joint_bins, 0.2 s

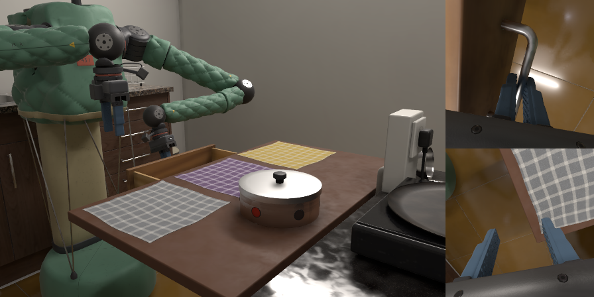R joints 83 58 -81 112 87 -94 -27, 720 -300 954, 0 0 -100, 99 -15 0, 55. L joints 58 44 -101 139 29 -90 9, 450 97 695, 35 0 -94, -94 0 -35, 10. Torso joints 620. Base. Camera 1535 -809 1146, -64 72 -26, 75 66 -2

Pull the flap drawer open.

128 128 128 128 128 128 128 127 127 128 128 129 131 127 128 0 128 128 128 128
